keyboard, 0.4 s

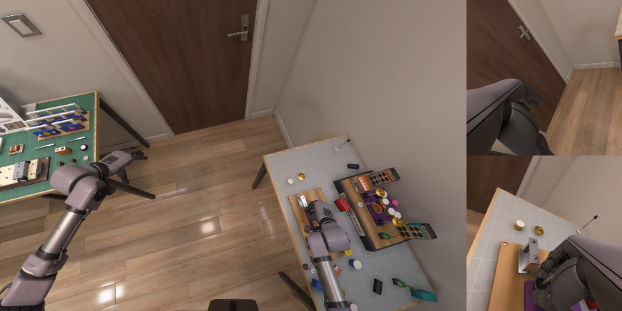R 362 858 57, 0 100 0, 26 0 97, 17, tips 15 29 124, 22 60 126, 5 60 125, -12 43 56, -28 40 51. L -392 677 204, 0 100 0, -38 0 -93, 96, tips 15 12 123, 26 -105 124, 5 -106 125, -16 -106 122, -40 -102 103. Base. Head 0 69. Camera 1707, 0 93 36, 100 0 0

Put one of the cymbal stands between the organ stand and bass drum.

R> a1 f3 s1 x15
